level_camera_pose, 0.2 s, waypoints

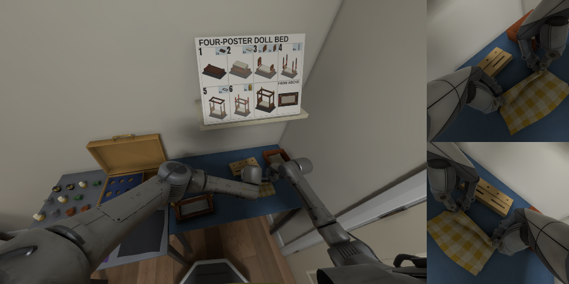R 334 760 438, -3 98 -19, -34 17 93, 0, tips 19 50 132, 26 60 135, 7 57 134, -11 46 60. L 202 760 413, 10 98 -17, 3 -17 -99, 0, tips 19 -51 131, 26 -63 136, 6 -58 134, -11 -47 60. Base. Head -4 45. Camera 784, 0 71 70, 100 0 0
R584690360497598481466517593000t500500500i500500500m500500500r500500500 L550690353510598483503483401000t500500500i500500500m500500500r500500500 B500500500 E500500

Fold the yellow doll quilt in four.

Rt500501499i499496498m500499499r500499504 L550690354t498501500i499506498m501501500r500503505
